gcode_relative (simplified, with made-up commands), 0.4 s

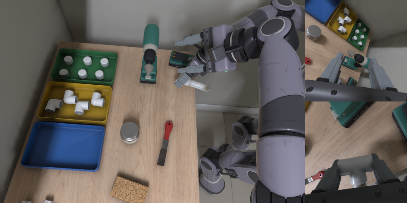R 420 213 62, 20 44 -88, 31 -88 -37, 64. L 367 334 343, 69 31 -65, 71 -45 54, 56. Camera 174 639 757, 31 -35 -88, -66 -75 6

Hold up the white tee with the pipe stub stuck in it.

T1 G91 G1 X1.6 Y-1.0 Z3.2 A2.4 B7.7 C-14.4 S54.3
T2 G91 G1 X-1.8 Y-13.3 Z-22.2 A-6.2 B4.1 C5.0 S56.0
